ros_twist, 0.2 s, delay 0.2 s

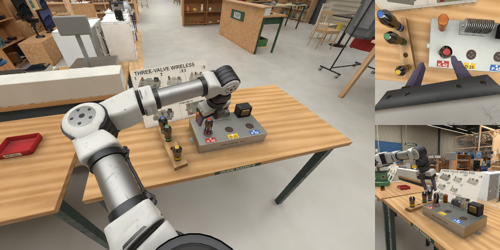R 756 -21 175, 33 16 -93, 59 -81 7, 65. Base. Head 6 42. Camera 253 8 591, 74 8 -67, 11 -99 0

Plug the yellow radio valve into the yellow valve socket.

twist: {linear: {x: -0.144, y: 0.177, z: -0.009}, angular: {x: -0.07, y: 0.55, z: -0.25}}
gripper: {position: 0.065}
cmd_vel: {linear: {x: 0.001, y: -0.001}, angular: {z: 0.00}}
head: {pan: 0.00, tilt: 0.00}
